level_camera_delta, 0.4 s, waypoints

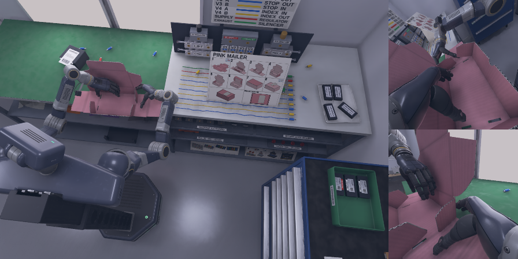R -347 1271 740, -73 67 -15, -41 -25 88, 96, tips 28 -18 120, 21 96 127, 4 107 125, -12 107 121, -28 105 102. L -510 1216 722, 1 100 0, -100 0 -5, 96, tips 13 9 123, 22 -105 124, 8 -99 127, -12 -106 121, -28 -105 102. Base. Camera 2140, -1 92 38, 100 1 0

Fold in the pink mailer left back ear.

R500508498503499500500t486502501i499499500m500500500r499500501l500500500 L441460505502493485485t502490501i499513501m496504497r500512500l500510505 B500500500
